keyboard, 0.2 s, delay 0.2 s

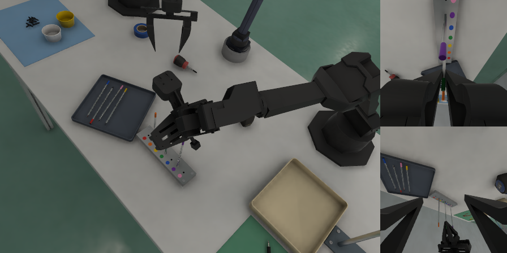R 10 546 603, 3 84 -54, 100 0 6, 66. L 24 573 349, -31 87 37, -76 1 -65, 4. Camera 713, 11 84 53, 99 -14 0

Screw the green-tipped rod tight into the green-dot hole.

L> e5 x4
